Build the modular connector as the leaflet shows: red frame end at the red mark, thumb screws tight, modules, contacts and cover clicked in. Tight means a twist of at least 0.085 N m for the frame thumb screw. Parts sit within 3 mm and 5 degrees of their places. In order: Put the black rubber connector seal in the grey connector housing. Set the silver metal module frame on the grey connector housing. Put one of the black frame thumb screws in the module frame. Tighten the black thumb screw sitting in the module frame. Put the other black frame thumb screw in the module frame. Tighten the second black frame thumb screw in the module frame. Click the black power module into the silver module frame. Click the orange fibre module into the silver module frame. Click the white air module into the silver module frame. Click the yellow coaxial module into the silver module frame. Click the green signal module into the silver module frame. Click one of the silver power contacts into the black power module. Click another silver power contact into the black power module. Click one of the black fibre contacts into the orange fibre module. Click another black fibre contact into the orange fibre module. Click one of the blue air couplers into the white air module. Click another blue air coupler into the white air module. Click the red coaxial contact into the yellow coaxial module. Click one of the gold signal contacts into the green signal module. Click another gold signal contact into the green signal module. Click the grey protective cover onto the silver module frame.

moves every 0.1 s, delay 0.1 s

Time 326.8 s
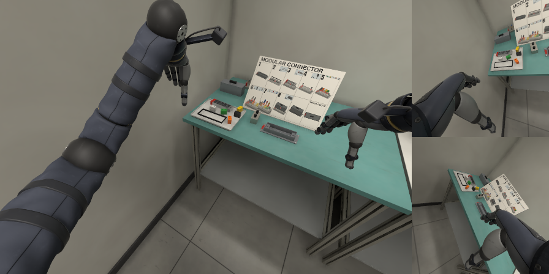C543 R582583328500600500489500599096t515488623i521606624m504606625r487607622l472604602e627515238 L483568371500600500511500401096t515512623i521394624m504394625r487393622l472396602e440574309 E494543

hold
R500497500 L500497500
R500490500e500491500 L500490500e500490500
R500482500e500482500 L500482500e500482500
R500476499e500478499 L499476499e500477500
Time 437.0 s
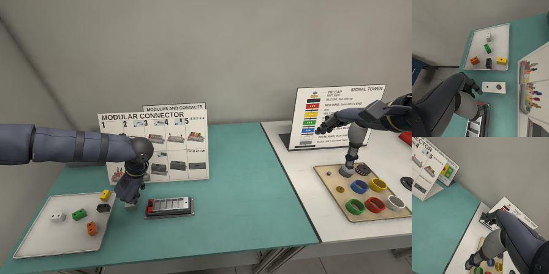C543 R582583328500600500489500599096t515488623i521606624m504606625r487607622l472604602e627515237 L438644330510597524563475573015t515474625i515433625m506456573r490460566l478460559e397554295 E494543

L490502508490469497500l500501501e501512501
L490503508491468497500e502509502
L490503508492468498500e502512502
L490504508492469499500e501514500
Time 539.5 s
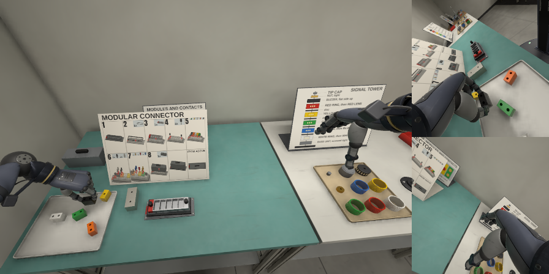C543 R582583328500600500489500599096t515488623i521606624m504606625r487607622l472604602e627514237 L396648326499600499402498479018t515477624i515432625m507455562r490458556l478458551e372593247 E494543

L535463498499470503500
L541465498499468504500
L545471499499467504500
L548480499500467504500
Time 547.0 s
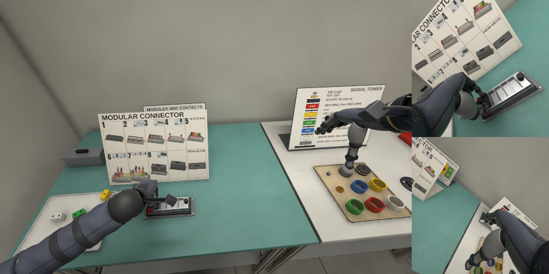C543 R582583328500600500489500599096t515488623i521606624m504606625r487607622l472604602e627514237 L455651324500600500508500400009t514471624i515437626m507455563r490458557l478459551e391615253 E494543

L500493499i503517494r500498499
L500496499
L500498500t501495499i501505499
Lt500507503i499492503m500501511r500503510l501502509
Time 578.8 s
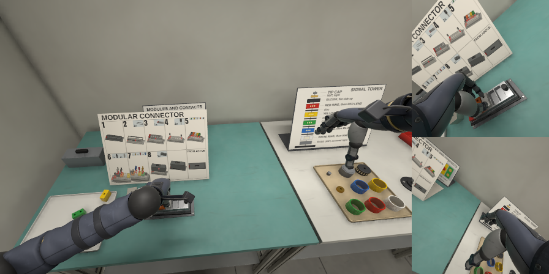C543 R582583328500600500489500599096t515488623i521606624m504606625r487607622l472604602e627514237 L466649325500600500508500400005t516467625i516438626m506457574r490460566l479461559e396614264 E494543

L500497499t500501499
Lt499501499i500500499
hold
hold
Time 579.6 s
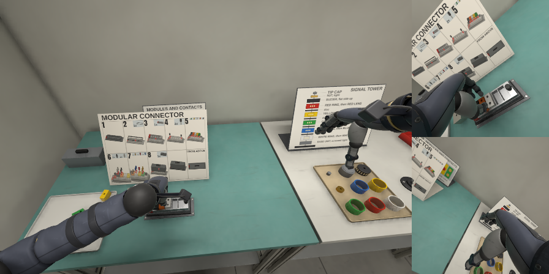C543 R582583328500600500489500599096t515488623i521606624m504606625r487607622l472604602e626514238 L460645326500600500507500400014t515473624i515433625m506457575r490460566l479461559e391610263 E494543

L453491507500504500500i500490500e463470480
L449496508500504500500e465470475
L450500508500505500500e468470473
L450503509500505500500
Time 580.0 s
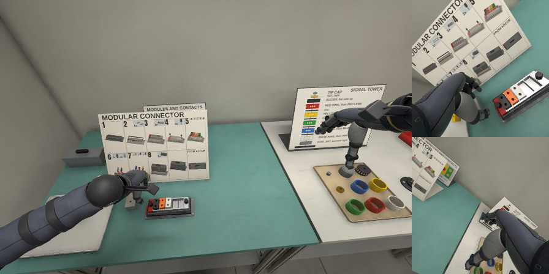C543 R582583328500600500489500599096t515488623i521606624m504606625r487607622l472604602e627514238 L440643329500600500500500400028t515483624i515423625m506457575r490460566l479461559e377598253 E494543

L450506509500504500500
L450509508500504499500
L450511508501505499500
L452513508501505500500
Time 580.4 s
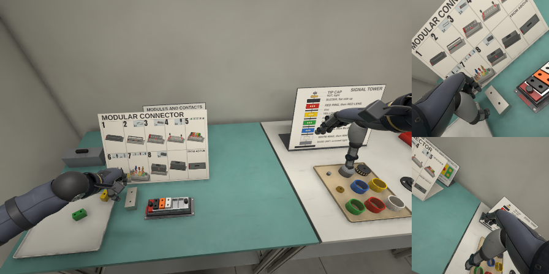C543 R582583328500600500489500599096t515488623i521606624m504606625r487607622l472604602e627514238 L418647332500600500493500400028t515483624i515423625m506457575r490460566l479461559e369587243 E494543

L456514507500504500500
L466512506500503500500
L476508504
L487505502
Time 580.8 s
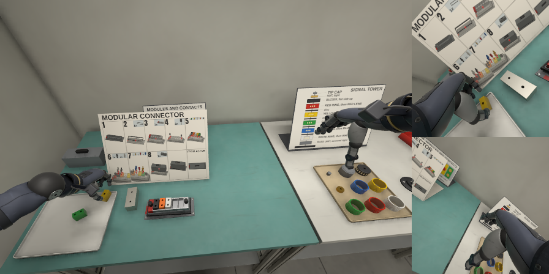C543 R582583328500600500489500599096t515488623i521606624m504606625r487607622l472604602e627514237 L403652335500600500488500401028t515483624i515423625m506457575r490460566l479461559e367583240 E494543

L494502501
L498501500500501500500
L500500500
hold
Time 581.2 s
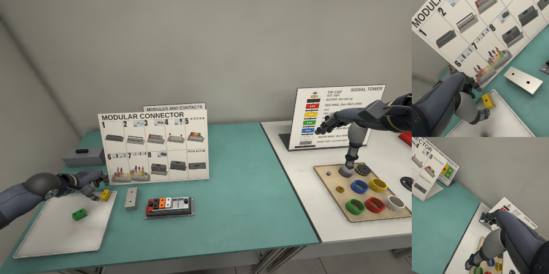C543 R582583328500600500489500599096t515488623i521606624m504606625r487607622l472604602e627514238 L402653335500600500487500401028t515483624i515423625m506457575r490460566l479461559e367583240 E494543

hold
L500505500500499500500
L500511500500498500500
L501513500
L501510500
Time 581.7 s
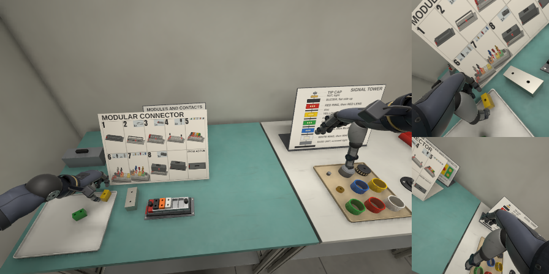C543 R582583328500600500489500599096t515488623i521606624m504606625r487607622l472604602e627514238 L401655335500600500489500401028t515483624i515423625m506457575r490460566l479461559e368585241 E494543

L500506499
hold
hold
hold
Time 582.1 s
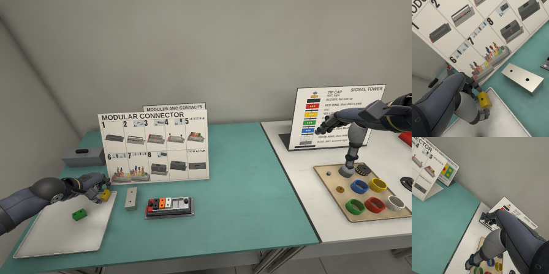C543 R582583328500600500489500599096t515488623i521606624m504606625r487607622l472604602e627514238 L402658335500600500489500401028t515483624i515423625m506457575r490460566l479461559e368586241 E494543

Lt500494500i500504500
hold
Li500504500
Lt500496500i500504500
Li500504500
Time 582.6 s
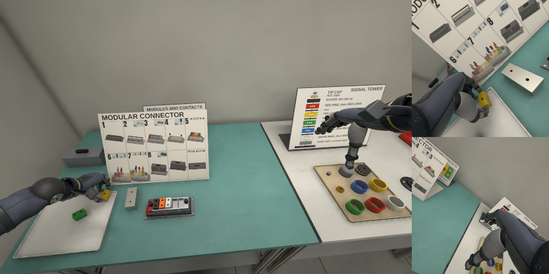C543 R582583328500600500489500599096t515488623i521606624m504606625r487607622l472604602e627514238 L402658335500600500489500401021t515477624i515427625m506457575r490460566l479461559e368586240 E494543

Lt500501500i500499500
Lt501493498i501508498m500500499r500500499l500500499
Lt501483496i502517496m500500497r500500497l500500497
Lt502477494i503523494l501500497
Lt502478494m500500497r500500497
L500497500t502477493i503522493m500500497r500500497l501499498
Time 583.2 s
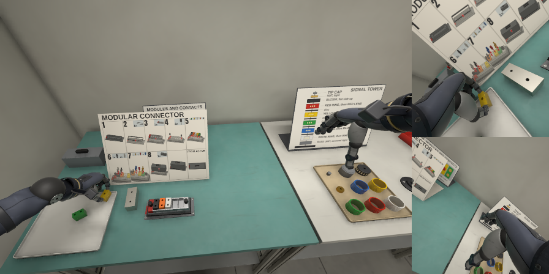C543 R582583328500600500489500599096t515488623i521606624m504606625r487607622l472604602e627514238 L402658335500600500489500401017t515475624i516430625m506457572r490460563l479461557e368586240 E494543

L500493500m500500497l500499498
L500489500m500500497r500500497l500500498
L500486500m500500497l500500498
L500487500m500500497r499499497l500499498
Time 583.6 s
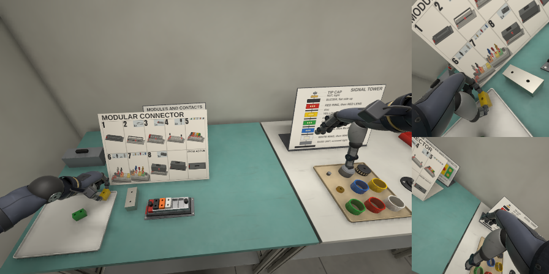C543 R582583328500600500489500599096t515488623i521606624m504606625r487607622l472604602e627514238 L402654335500600500489500401017t515475624i516430625m506457568r491460560l479460554e367584240 E494543

L500492500
Lm500500497l500499498
Lt503477493m500499498r500499499
hold
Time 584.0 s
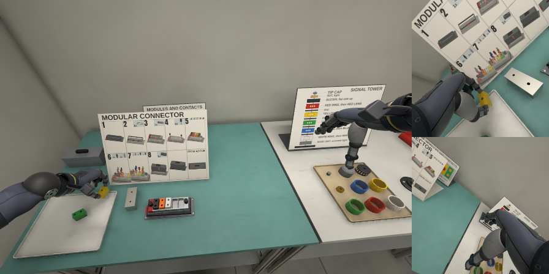C543 R582583328500600500489500599096t515488623i521606624m504606625r487607622l472604602e627514238 L402651335500600500489500401017t515475624i516430625m506457564r490459557l478459552e367583240 E494543

hold
L516493498499498501500m500499499r500499499
L533486496499497503500
L545482495498496504500e507511516
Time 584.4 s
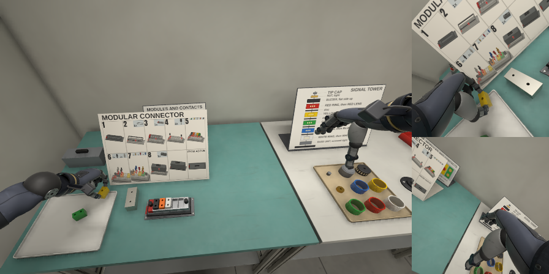C543 R582583328500600500489500599096t515488623i521606624m504606625r487607622l472604602e627514238 L406650334499600499491499400017t515475624i516430625m506455563r490458556l478459551e368585241 E494543

L550482494498495504500e511515523
L553484493498494503500
L554486493498495503500
L554489493497495504500
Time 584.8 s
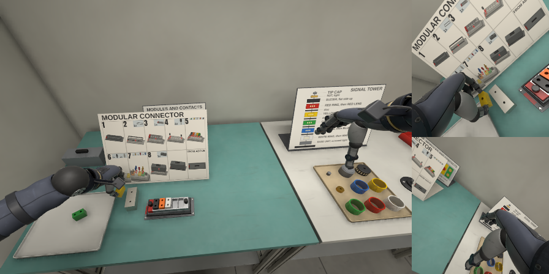C543 R582583328500600500489500599096t515488623i521606624m504606625r487607622l472604602e627514238 L427642332494600496499496400018t515475624i516430625m506455563r490457556l478459551e374593253 E494543

L554491493497495504500
L555494493498495504500
L556497493498495504500e544522541
L555501492498495504500e549520538
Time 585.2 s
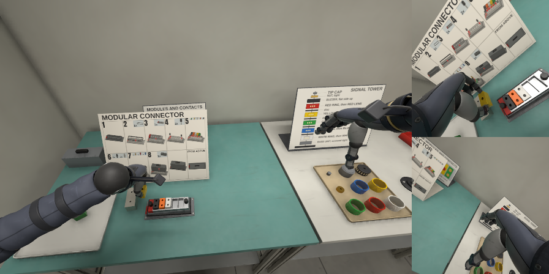C543 R582583328500600500489500599096t515488623i521606624m504606625r487607622l472604602e627514238 L451639329489599493506493400018t515475624i516430625m506455563r490457556l478459551e390604270 E494543

L552504493498495504500e550518532
L541509495499496503500e541514522
L527512496499497502500
L514510497
